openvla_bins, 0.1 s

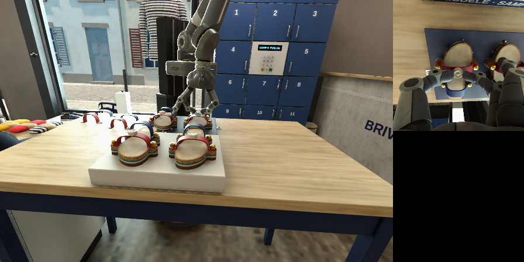R 6 -77 762, -10 93 36, -99 -12 3, 17, tips 0 -22 158, 30 95 176, 0 18 161, -30 108 170. Base. Camera 284, 3 -93 -36

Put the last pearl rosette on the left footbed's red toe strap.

128 128 128 128 128 128 45 128 128 128 128 135 124 128 129 128 128 132 125 128 128 128
